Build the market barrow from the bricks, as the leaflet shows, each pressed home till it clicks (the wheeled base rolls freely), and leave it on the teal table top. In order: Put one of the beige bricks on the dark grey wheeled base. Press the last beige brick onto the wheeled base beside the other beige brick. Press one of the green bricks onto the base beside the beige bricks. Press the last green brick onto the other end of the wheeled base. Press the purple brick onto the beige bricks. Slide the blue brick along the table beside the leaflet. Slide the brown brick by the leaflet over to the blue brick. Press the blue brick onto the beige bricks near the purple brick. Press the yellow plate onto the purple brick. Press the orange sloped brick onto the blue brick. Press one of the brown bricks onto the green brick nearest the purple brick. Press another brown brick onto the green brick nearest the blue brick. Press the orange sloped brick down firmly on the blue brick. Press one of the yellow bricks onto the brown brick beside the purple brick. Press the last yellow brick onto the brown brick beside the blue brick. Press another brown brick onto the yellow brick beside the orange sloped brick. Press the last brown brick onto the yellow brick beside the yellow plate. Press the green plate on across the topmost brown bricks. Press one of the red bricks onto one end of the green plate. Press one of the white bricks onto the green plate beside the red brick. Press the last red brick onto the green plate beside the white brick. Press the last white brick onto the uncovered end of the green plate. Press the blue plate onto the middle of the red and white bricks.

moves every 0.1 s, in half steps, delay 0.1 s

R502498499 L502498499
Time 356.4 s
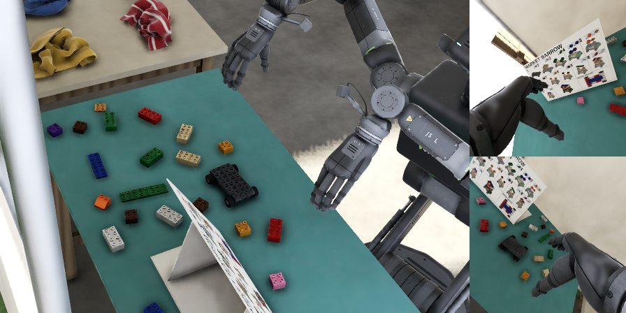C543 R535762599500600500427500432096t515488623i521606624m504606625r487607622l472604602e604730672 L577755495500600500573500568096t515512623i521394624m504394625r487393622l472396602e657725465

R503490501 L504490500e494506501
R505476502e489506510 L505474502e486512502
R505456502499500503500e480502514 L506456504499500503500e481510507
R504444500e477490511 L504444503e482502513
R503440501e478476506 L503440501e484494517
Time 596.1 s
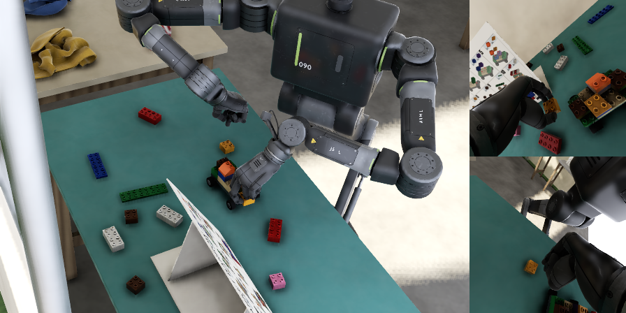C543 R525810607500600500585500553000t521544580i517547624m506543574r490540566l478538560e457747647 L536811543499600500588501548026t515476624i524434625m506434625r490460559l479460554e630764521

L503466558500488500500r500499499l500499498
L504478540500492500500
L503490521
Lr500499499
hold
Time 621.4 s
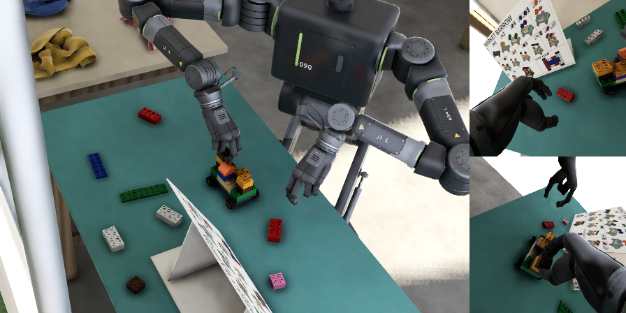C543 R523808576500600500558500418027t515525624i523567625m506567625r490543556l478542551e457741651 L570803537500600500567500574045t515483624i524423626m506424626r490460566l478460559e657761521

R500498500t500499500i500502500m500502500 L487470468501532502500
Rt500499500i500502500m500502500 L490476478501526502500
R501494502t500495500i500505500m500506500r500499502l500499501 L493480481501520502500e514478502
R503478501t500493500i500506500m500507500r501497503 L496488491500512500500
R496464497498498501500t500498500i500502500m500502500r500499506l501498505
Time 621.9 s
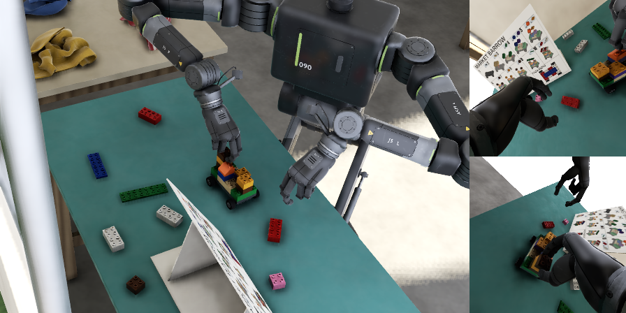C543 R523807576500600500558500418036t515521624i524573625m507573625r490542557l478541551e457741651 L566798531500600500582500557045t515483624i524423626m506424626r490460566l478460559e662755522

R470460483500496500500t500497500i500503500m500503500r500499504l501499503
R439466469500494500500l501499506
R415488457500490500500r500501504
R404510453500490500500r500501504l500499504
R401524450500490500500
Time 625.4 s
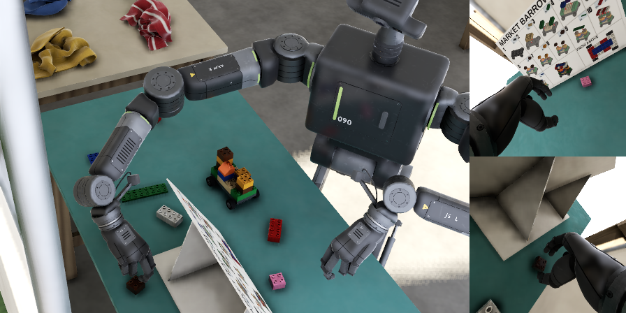C543 R471820485499600500577501436045t515517624i524577625m507577625r490540566l478539559e482752567 L586798475500600500583500556045t515483624i524423626m506424626r490460566l478460559e682754468

hold
hold
hold
hold
hold
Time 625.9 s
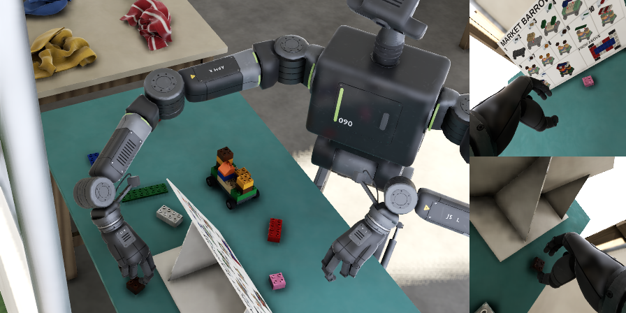C543 R471820485500600500577500436045t515517624i524577625m507577625r490540566l478539559e483752564 L586797475500600500583500556045t515483624i524423626m506424626r490460566l478460559e683754465

hold
hold
hold
R502512499
R500528496
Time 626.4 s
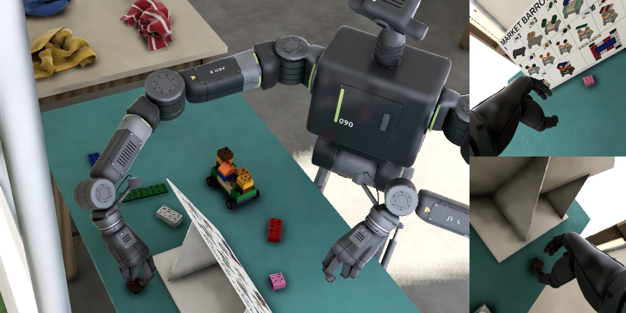C543 R471820484500600500577500436045t515517624i524577625m507577625r490540566l478539559e483752563 L586797474500600500583500556045t515483624i524423626m506424626r490460566l478460559e683754465

R502542495
R502540499
R503532501
R501522502
hold
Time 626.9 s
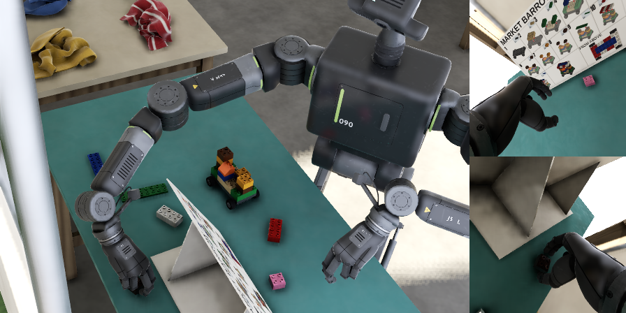C543 R471829483500600500577500436045t515517624i524577625m507577625r490540566l478539559e485757560 L586798474500600500583500556045t515483624i524423626m506424626r490460566l478460559e683754465

hold
hold
Rt500505500i500495500m500496500
R501498502
Rt500505500i500495500m500496500
Rt500505500i500495500m500496500
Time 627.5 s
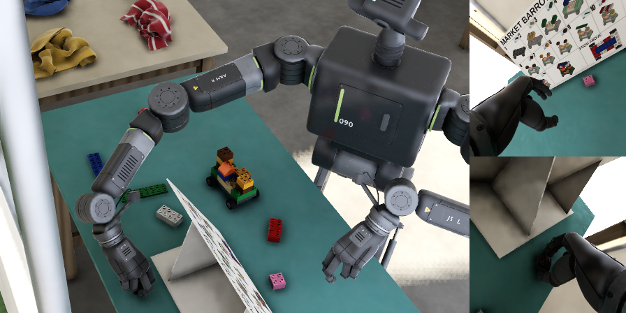C543 R471830483499600500577500436038t515520625i524573625m507574625r490540566l478539559e486758559 L586797474500600500583500556045t515483624i524423626m506424626r490460566l478460559e683754465

Rt500504500i500495500m500496500
Rt500504500i500495500m500496500
Rt500500499i500499500m500496500
Ri500501500m500496501
Rt500505499i500497499m500499500
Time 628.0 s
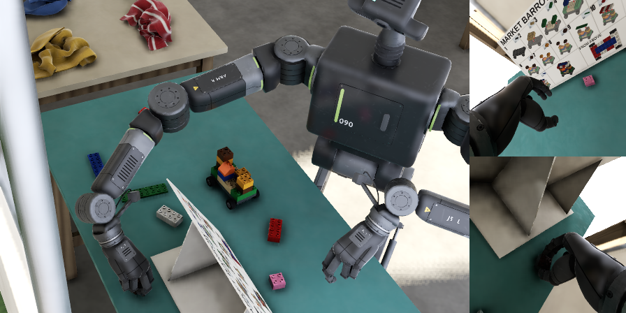C543 R471830483500600500577500436030t515523624i524568626m507568625r490540566l478539559e486758559 L586797474500600500583500556045t515483624i524423626m506424626r490460566l478460559e683754465

Rt501514497i499493498m500497498r500500498l501501498
Rt502521495i499490497m499493496r500500497
Rt502521495i499490498m499491497r500500497l501500497
R503486501r500500497l501500498
R503466501i498489497r500500497l500500498
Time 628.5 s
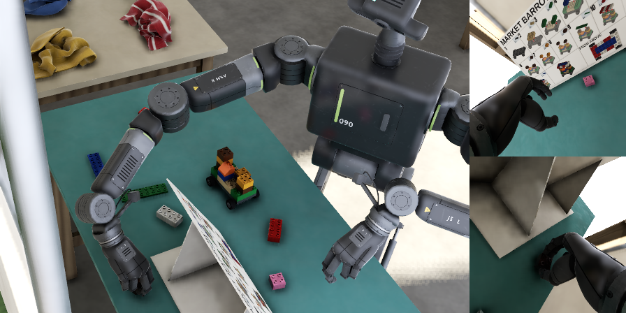C543 R471830483500600500577500436026t515526624i524567625m506568625r490540563l479539557e486758559 L586797474500600500583500556045t515483624i524423626m506424626r490460566l478460559e683754465

R501436502m500491497r500500497l500500498
R503406501r500500497l500500498e484450519
R503386501e484440519
R504380503r500501497l500501498e486442513
R504380503e492448515
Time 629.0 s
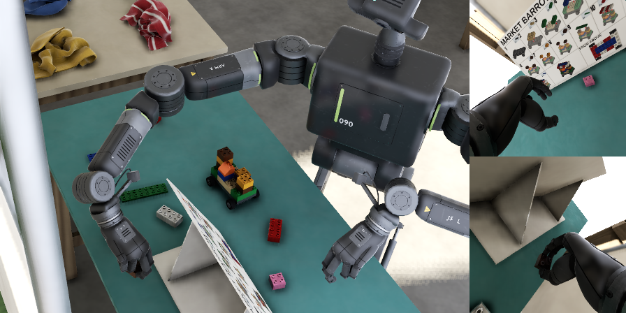C543 R471811483499600500577500436026t515526624i523567625m506568625r490540559l479540554e483749563 L586797474500600500583500556045t515483624i524423626m506424626r490460566l478460559e683754465

R503380501e495448504
R503382501r500501499l500501498e499448498
R503380501
R503382501
R503380501r499501499
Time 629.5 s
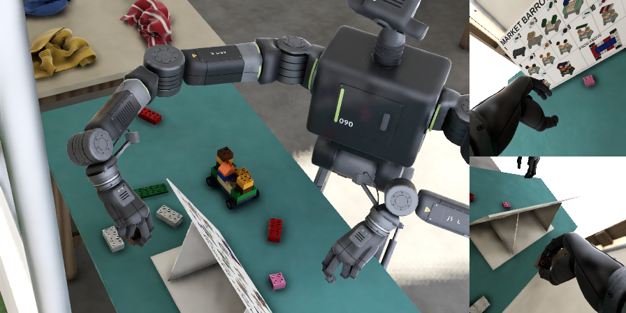C543 R471782483499600500577500436026t515526624i523567625m506568625r490541557l478541551e481736566 L586797474500600500583500556045t515483624i524423626m506424626r490460566l478460559e683754465

R506382504
R515384508e511448495 Le502500499
R535398521e502454519
R558418537500502500500e492466553
R577456550499504498500e482486573
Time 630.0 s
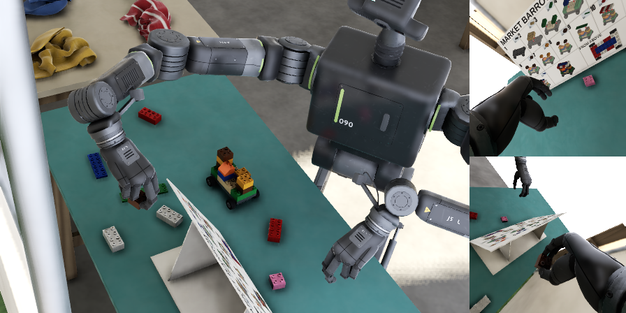C543 R475754486499600500577500436026t515526624i523567625m506568625r490542556l478541551e483724566 L586798474500600500583500556045t515483624i524423626m506424626r490460566l478460559e683754465

R589494555499506498500
R595528559502506499500
R591542556502506499500
R592550553499504498500
R594552548499504498500
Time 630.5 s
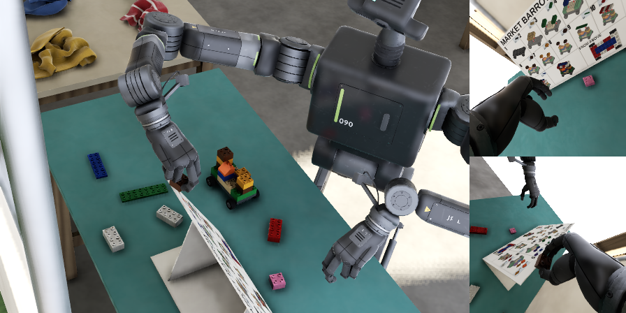C543 R496757499499600500574501432026t515526624i523567625m506568625r490542556l478541551e479726586 L586797474500600500583500556045t515483624i524423626m506424626r490460566l478460559e683754465

R597554545499504498500e498514547
R598554537499506498500e500508533
R600554528500506500500e499510516
R602554518500504500500e498510496
R604554510499504498500e499506479
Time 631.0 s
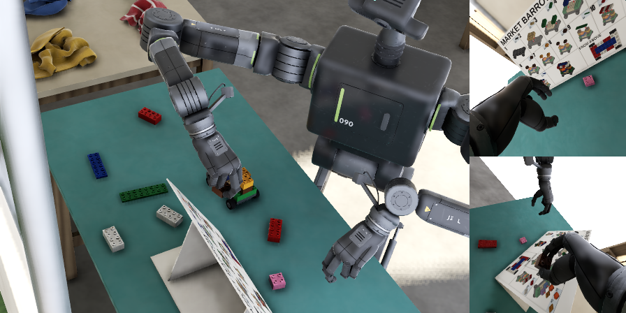C543 R520771508499600500571500429026t515526624i523567625m506568625r490542556l478541551e478730596 L586797474500600500583500556045t515483624i524423626m506424626r490460566l478460559e683754465

R605554501499504498500e500496462
R604554495500506500500
R603552488500506500500
R605552483
R604552481499504498500t501519494m499491496r500501500
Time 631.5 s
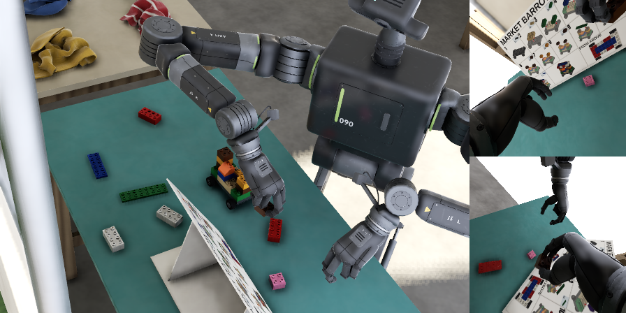C543 R543783507499600500568501427026t515526624i523567625m506568625r490542556l478541551e478729585 L586798474500600500583500556045t515483624i524423626m506424626r490460566l478460559e683754465

R598548482499506498500e526496397
R594546484e530508397
R582540485498504501500e531514407
R568534490500504500500
R545520492
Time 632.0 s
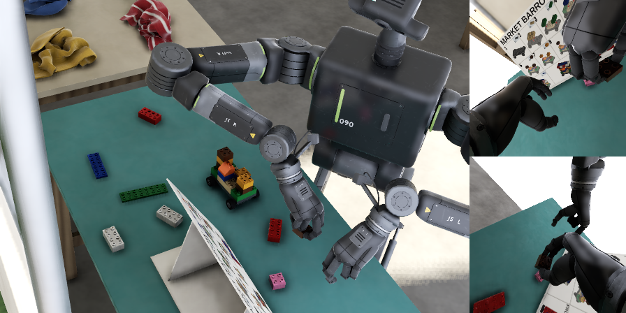C543 R569797502500600500565500424026t514526624i523567625m506567625r490543556l478541551e485730559 L587798474500600500583500556045t515483624i524423626m506424626r490460566l478460559e683754465

hold
R504500500
R499498503497500499500
hold
hold
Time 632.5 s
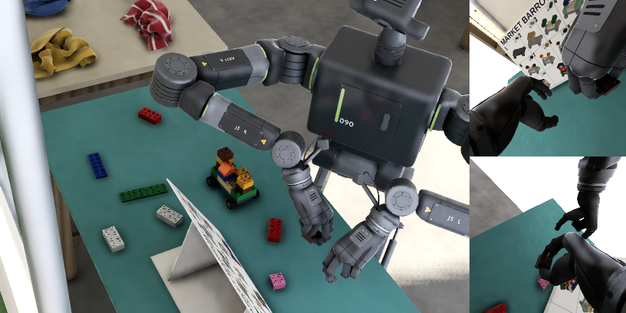C543 R573799502500600500565500424026t514526624i523567625m506567625r490543556l478541551e488732553 L587797474500600500583500556045t515483624i524423626m506424626r490460566l478460559e683754465

R501498502 B500499500
B497494498
B490484495
B483472492
B477461490
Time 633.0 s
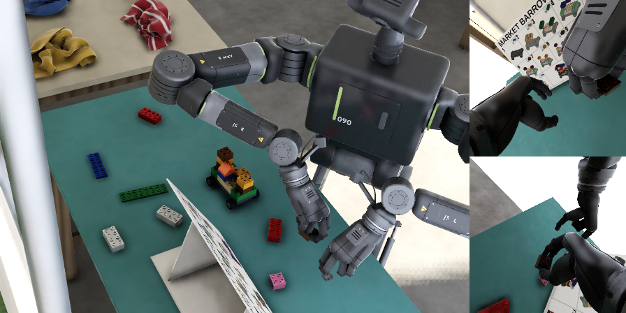C543 R570799505500600500564500423026t514526624i523567625m506567625r490543556l478541551e485733557 L584798478500600501583500555045t515483624i524423626m506424626r490460566l478460559e680754467

B473454488
B470448486
B468446485
B468446485
B471451486
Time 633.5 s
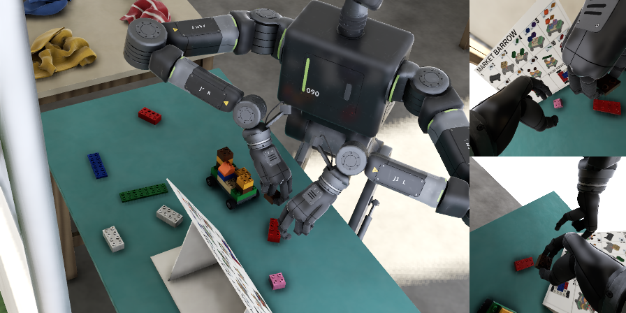C543 R549799534500600500560499420026t514526624i523567625m506567625r490543556l478541551e469733587 L561798506500600500586500551045t515483624i524423626m506424626r490460566l478460559e659754489

B474457488
B479465490
B485474493
B492486496
hold
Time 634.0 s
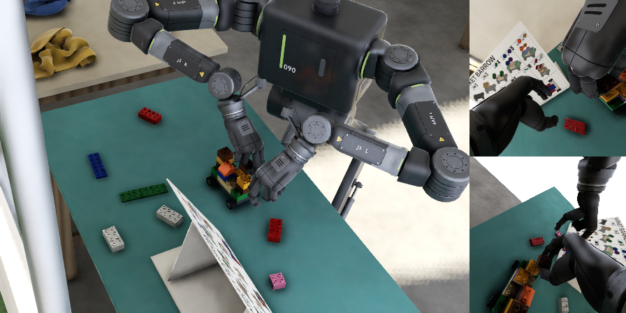C543 R536799557500600499557499418026t514526624i523567625m506567625r490543556l478541551e456733614 L547797528501600500588500548045t515483624i524423626m506424626r490460566l478460559e643754508

hold
hold
hold
hold
hold
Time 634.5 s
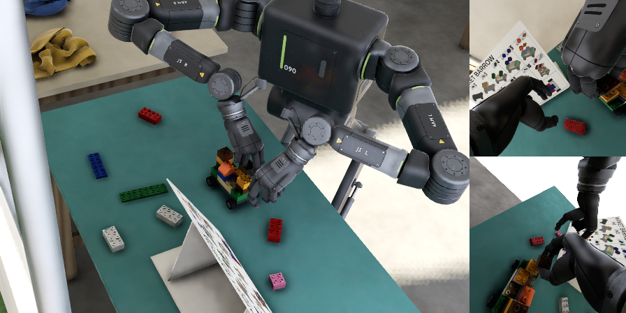C543 R536799556500600500557500418026t514526624i523567625m506567625r490543556l478541551e456733615 L547798527500600500588500548045t515483624i524423626m506424626r490460566l478460559e642754509

hold
hold
R503514501
R503530501500502500500
R503536501
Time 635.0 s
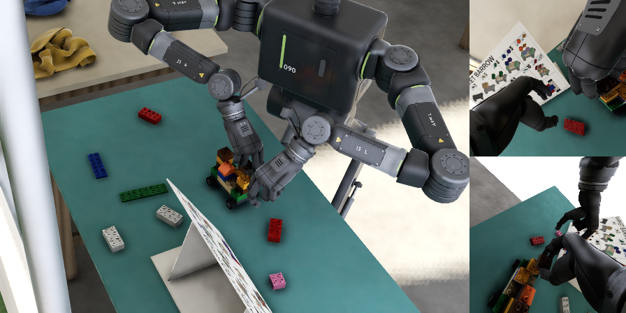C543 R536801556500600500557500418026t514526624i523567625m506567625r490543556l478541551e456733615 L547797527500600500588500548045t515483624i524423626m506424626r490460566l478460559e642754509

R501530502
R501520502
R501514502
R501510502
R501510502
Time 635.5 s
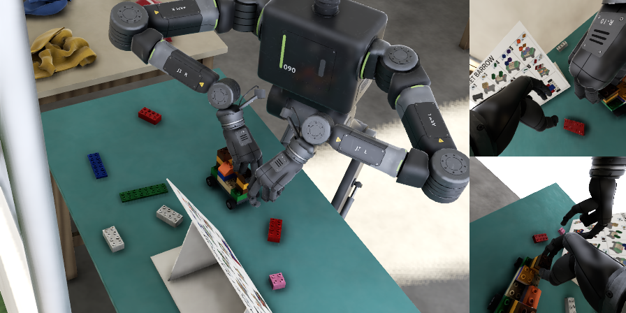C543 R536807556500600500556500417026t514526624i523567625m506567625r490543556l478541551e456739614 L547797527500600500588500548045t515483624i524423626m506424626r490460566l478460559e642754509

R499510503
R499514503
R497514504
Rt500519495m500493498
hold
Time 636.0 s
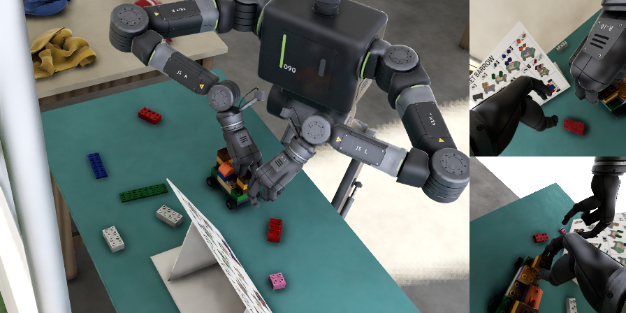C543 R536808556500600499556499417026t515526624i523566625m506567624r490543556l478541551e456740614 L547797527500600500588500548045t515483624i524423626m506424626r490460566l478460559e642754509

hold
R498512505t502528491i499486496m500489496
R498516505t502530490i499485495m500488495
R498518505
R498514505t501523493i499488497m500491497
R501506502t500508498i499496499m500497499
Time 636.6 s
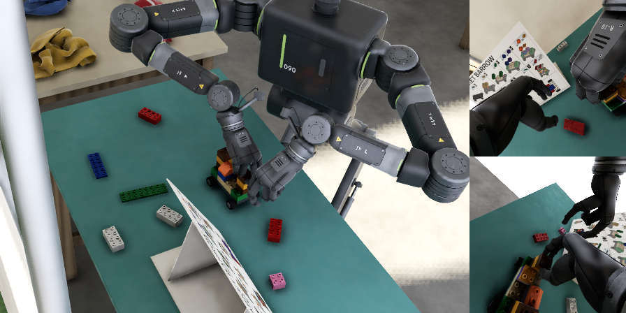C543 R536809556500600499556499417025t514526624i524566625m506567624r490543556l478541551e456741614 L547797528500600500588500548045t515483624i524423626m506424626r490460566l478460559e642754509

R503498501t500499500i500501500m500501500
R503498501t500499500i500501500m500501500
R503498501t500499500i500502500m500502500
R501496502t500498500i500502500m500502500
R501492502t500495500i500506500m500506500r500499501l500499501
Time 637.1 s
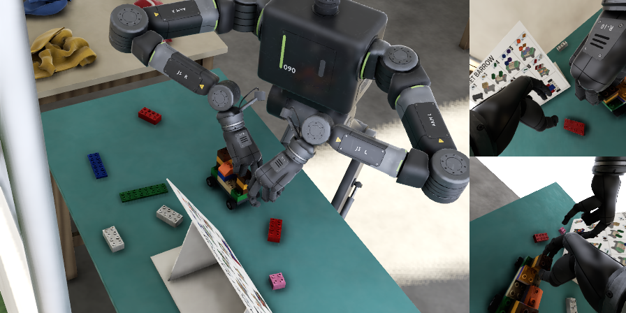C543 R536808556500600500556500417030t514523624i524568625m506569624r490543556l478541551e456740614 L547798527500600500588500548045t515483624i524423626m506424626r490460566l478460559e642754509

R501476502t500494500i500507500r500500503l501498503
R501460502t501496500m500505501r500499504l501498505e501466502
R501466502r500497504
Rr500498504
Rr500498504l500501503
